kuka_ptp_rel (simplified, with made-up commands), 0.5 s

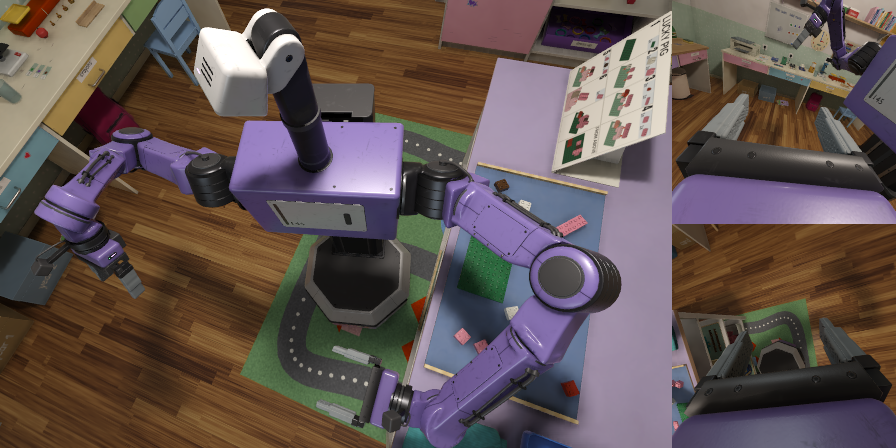R joints 117 119 105 141 -35 -126 -95, 309 -422 368, 43 -3 -90, -30 -95 -12, 94. L joints 130 38 27 106 64 -77 76, 446 57 319, -21 -98 -7, -97 20 10, 94. Torso joints 788. Base. Camera 415 158 1077, -35 -16 -92, -11 99 -13

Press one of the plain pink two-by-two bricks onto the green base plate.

R: PTP_REL {A1 -0.07, A2 -0.37, A3 -0.22, A4 -0.07, A5 -0.33, A6 0.24, A7 0.13}
L: PTP_REL {A1 -0.04, A2 0.04, A3 -0.04, A4 -0.12, A5 -0.03, A6 -0.14, A7 0.13}
SET_base({forward 0.0, left 0.0, turn_left 12.26})
